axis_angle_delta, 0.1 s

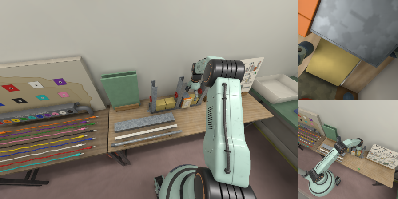R 566 -280 101, -4 -10 -99, 100 0 -4, 106, tips 0 -61 147, 52 30 146, -52 30 147. Base. Head -12 50. Camera 45 194 759, 63 -13 -77, -21 -98 0

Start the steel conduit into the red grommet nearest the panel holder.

position: 0.0 0.0 3.0; gripper: 10.6; thumb: 0.0 0.0 0.0; index: 0.0 0.0 0.0; middle: 0.0 0.0 0.0
base: 0.0 0.0 0.0
